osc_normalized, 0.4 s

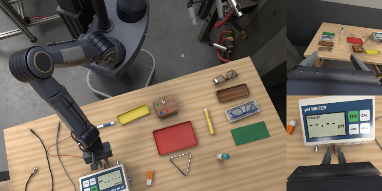R 248 -635 31, 31 -39 -87, -78 -63 0, 20. L 446 76 240, 56 -68 -47, -76 -64 2, 110. Camera 396 -542 1022, -10 25 -96, 93 36 0

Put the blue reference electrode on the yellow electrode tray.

[-0.023, 0.018, 0.051, 0.000, 0.000, 0.000, 0.64, 0.001, -0.003, 0.000, 0.000, 0.000, 0.000, -1.00]
